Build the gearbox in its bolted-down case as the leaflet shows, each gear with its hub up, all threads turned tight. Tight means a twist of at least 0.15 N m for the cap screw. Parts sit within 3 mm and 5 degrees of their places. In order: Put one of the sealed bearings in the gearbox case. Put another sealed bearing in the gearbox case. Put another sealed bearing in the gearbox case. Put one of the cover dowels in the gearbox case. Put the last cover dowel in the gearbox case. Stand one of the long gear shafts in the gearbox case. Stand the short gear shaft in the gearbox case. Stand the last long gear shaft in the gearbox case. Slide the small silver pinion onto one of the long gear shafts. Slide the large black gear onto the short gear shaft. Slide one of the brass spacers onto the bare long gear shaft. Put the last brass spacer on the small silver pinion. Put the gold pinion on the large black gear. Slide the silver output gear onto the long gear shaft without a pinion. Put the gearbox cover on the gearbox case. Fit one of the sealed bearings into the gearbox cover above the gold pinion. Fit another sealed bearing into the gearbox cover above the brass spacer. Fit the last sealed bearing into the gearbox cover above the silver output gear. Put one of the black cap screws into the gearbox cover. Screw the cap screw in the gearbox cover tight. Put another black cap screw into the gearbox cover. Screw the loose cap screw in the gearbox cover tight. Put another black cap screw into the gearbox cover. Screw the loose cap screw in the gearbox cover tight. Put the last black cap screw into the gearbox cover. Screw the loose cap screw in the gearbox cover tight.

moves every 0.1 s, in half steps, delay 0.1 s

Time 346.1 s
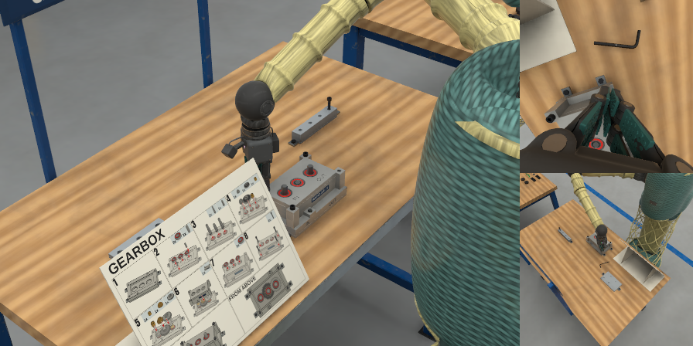C538 R492791616500600501481499598004e581679675

R498502500500578500500e504508502
R498502500500594500500
R498502500500602500500
R498502500500602500500e502508502
R498502500500602500500
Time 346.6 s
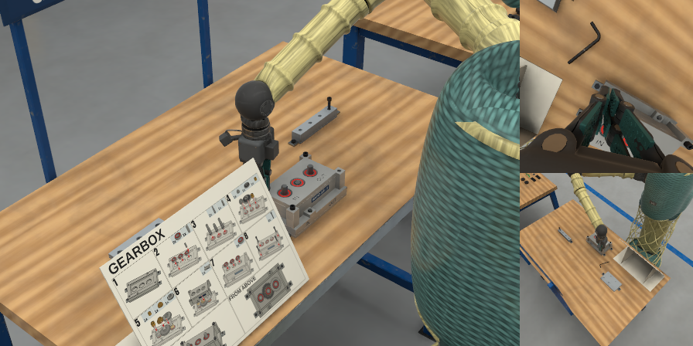C538 R492791616500600500552500585004e581679675

R498502500500604500500
R498502500502604500500e504508502
R498502500502602500500
R498502500500602500500
R498502500500602502500e504506502
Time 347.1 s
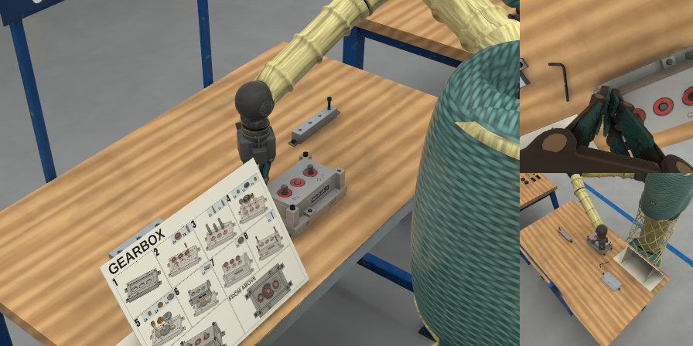C538 R492791616500600501600500508003e581681676

R498502500500602502500
R498502500500602500500e504510502
R498502500500602500500
R498502500500604500500
R498502500500602500500e504508502
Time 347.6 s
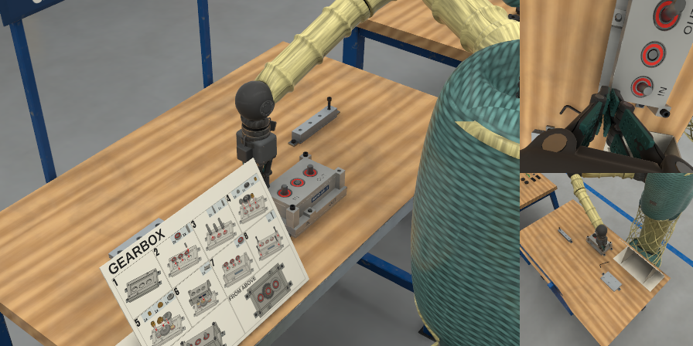C538 R492791616500600500565500424003e582683676

R498502500500602500500
R498502500502602500500
R498502500502602500500e504510502
R498502500500602500500
R498502500500602500500
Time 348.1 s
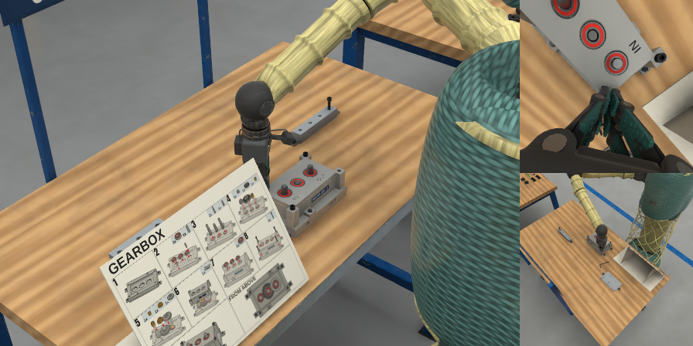C538 R492791616500600501468501405003e583685677

R498502500500602500500
R498502500500602500500e504510502
R498502500500602500500
R498502500500604500500
R498502500502604500500e504512502
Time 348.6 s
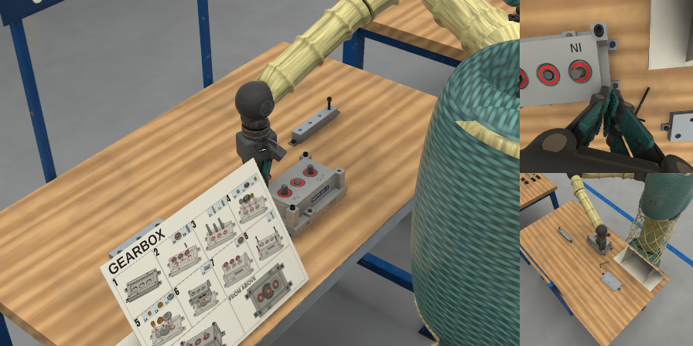C538 R492791616500600500404500471004e584686677

R498502500502602500500
R498504500500582500500
R500500500500476500500
hold
hold
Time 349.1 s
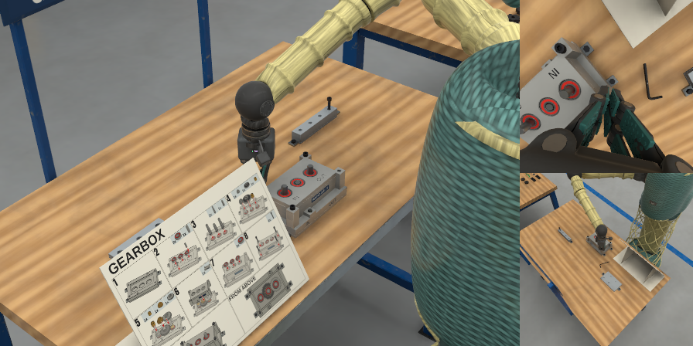C538 R492791616500600501400500498004e584687677

hold
hold
R500500500500500500512
hold
hold
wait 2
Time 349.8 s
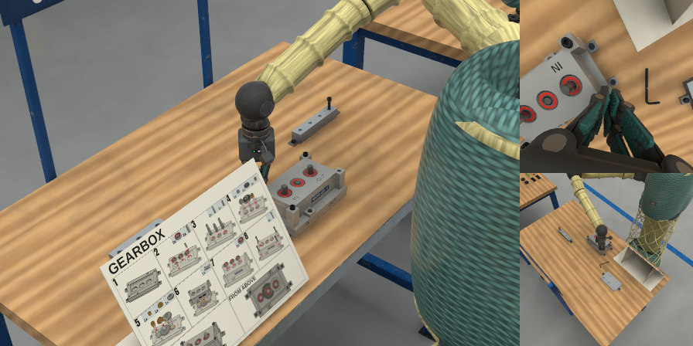C538 R492791616500600501400500496005e584687677

hold
hold
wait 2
R500476500
R503456506500498500522e520484504
R516454532500484500500e545486511
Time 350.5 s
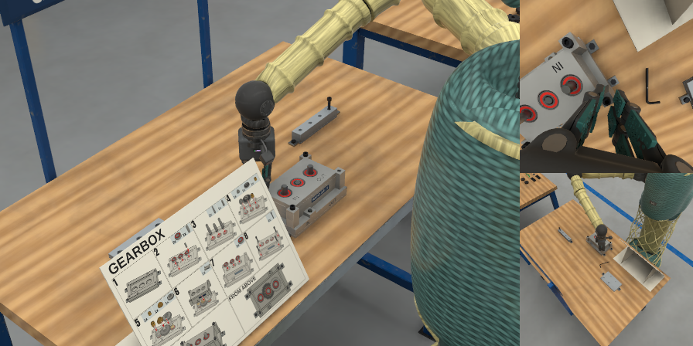C538 R492789616500600501400500496018e584686677

R531470562500470500500
R541486585500458500500
R545500596500452500500
R545502596500450500500
R543502596500450500500e579510509
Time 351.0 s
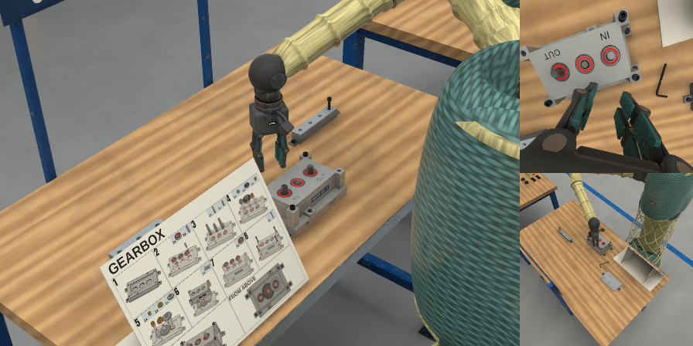C538 R500783633499600501405500467040e602683681

R546502594500450498500e576510507
R545504596502450498500e572510504
R545504596502450500500e572510502
R545504596500448500500e568512500
R546502594500448500500
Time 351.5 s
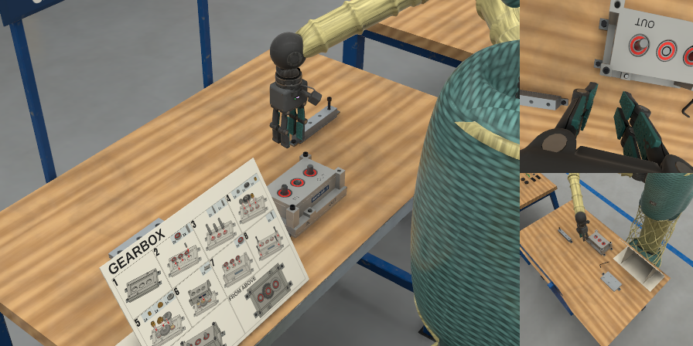C538 R512784660500600501431500428040e623686683

R545502596502450500500
R543502596502450500500
R543502596502450500500
R543502596502450500500
R545504596502448500500
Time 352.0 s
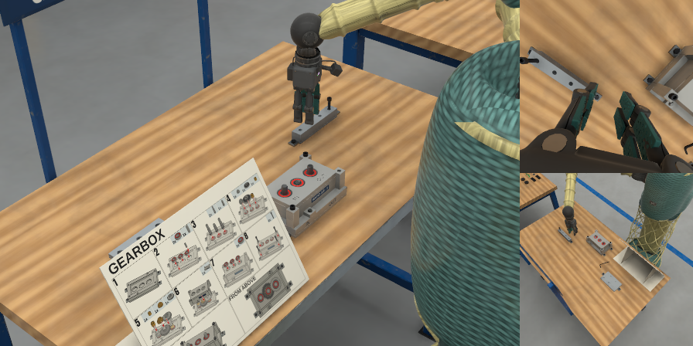C538 R526784689499600500476500403040e641688682

R546504594502448498500
R546502594502450498500
R540502587500454500500
R536502577500460500500e516514498
R528500558502468500500e514512498
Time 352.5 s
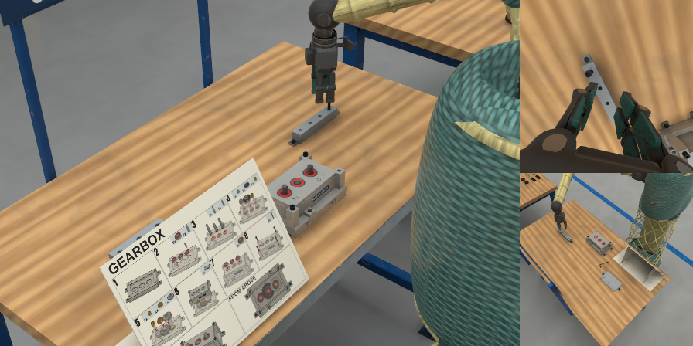C538 R537786712499600500518500402040e647689681

R520500539502478500500
R508498519502488500500
R502498504
hold
hold
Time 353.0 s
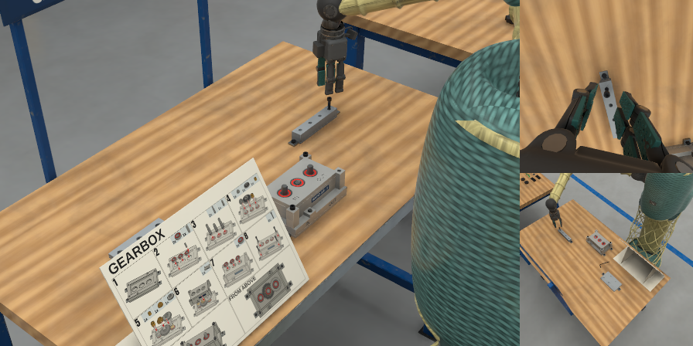C538 R542786722499600500535501406040e649691681

hold
hold
R496498496
R498498496
hold
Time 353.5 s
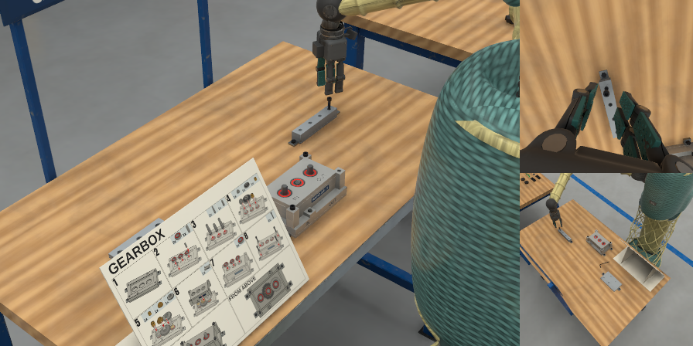C538 R541786721499600501535501406040e649691681

hold
R500500500
hold
hold
hold
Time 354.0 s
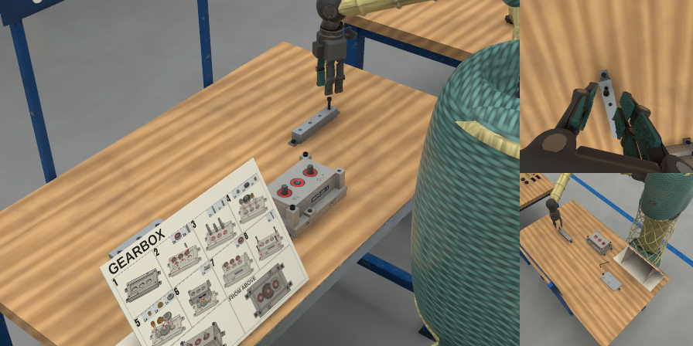C538 R541786721499600500535501406040e649691681

hold
hold
hold
hold
hold
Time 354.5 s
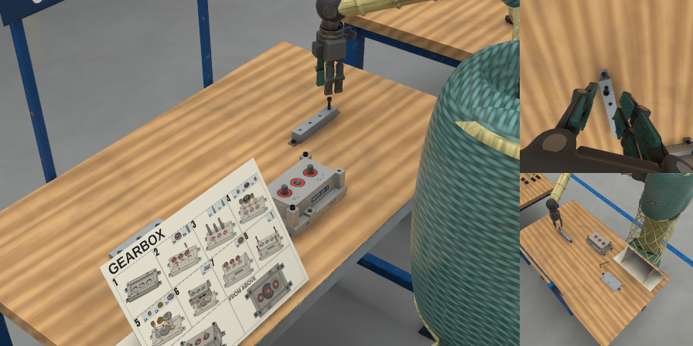C538 R541786721499600501535501406040e649691681

hold
hold
R500500498
hold
R500498498
hold
